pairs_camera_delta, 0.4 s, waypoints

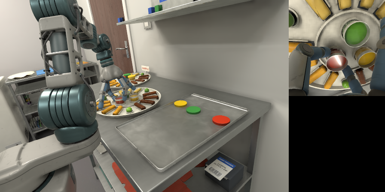R -120 9 787, 29 92 25, 77 -7 -63, 42, tips 0 -31 158, 114 0 146, 0 30 158, -114 0 146. Base. Camera 320, -14 -92 -37

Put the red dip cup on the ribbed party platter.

position x=-1 y=-7 z=-3 grip=+10 thumb thumb_x=+0 thumb_y=-7 thumb_z=+0 index index_x=+1 index_y=+0 index_z=-1 middle middle_x=+0 middle_y=+7 middle_z=+0 ring ring_x=-1 ring_y=+0 ring_z=-1 | base forward=+0 left=+0 turn_left=+0.0
